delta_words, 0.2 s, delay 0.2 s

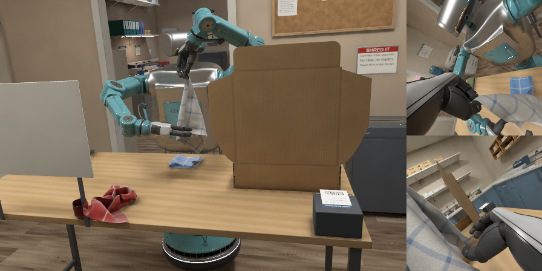R -90 331 1292, 84 24 49, 50 0 -86, 31, tips 16 24 124, 21 69 125, 4 70 125. L -82 123 1338, -23 96 -16, 57 0 -82, 0, tips 14 -43 122, 21 -54 124, 4 -54 124. Base. Camera 536, -2 27 96, 100 7 0

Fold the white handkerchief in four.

R right 0 close 11t499506500i500494500m500494500 L right 0t502496499i499504499m500500500 B500500500
